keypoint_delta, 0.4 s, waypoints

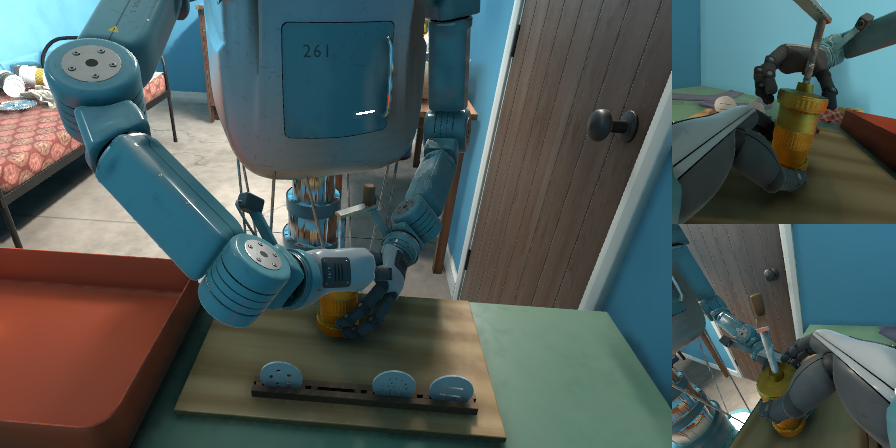R 19 375 518, -3 61 79, 100 -3 6, 68, tips 15 5 124, 21 88 125, 4 88 126. L 21 463 527, -78 53 -33, -26 20 94, 54, tips 17 -14 124, 21 -82 125, 3 -85 125. Base. Camera 490, 2 51 86, 100 -3 0

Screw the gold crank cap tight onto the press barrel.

R516499503476500483463500509t500500500i500500500m500501500 L500500500503497487496503514t500467492i499522496m501514498 B500500500
